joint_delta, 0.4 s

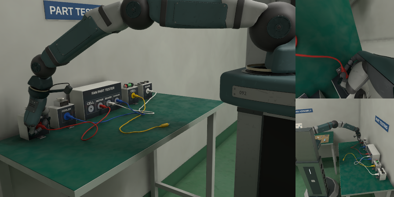R joints 62 74 46 39 -89, 370 -659 838, -41 -52 -75, 81 17 -56, 2, tips 19 35 106, 18 58 107, 7 45 62. Torso joints 671. Base. Camera 734 239 1148, -69 -69 -24, -70 71 -3

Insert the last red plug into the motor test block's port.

R502524452524503498t501523486i504479486m500500500 B500500500
